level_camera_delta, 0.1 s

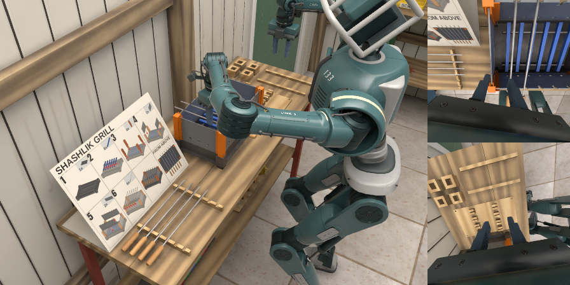R 271 822 1468, 0 100 0, 86 0 -50, 38. L 8 848 1075, 0 100 0, 68 0 73, 38. Base. Camera 1041, 0 67 75, 100 0 0

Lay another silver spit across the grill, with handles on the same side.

R500500500 L478500439499531500500 B500500500
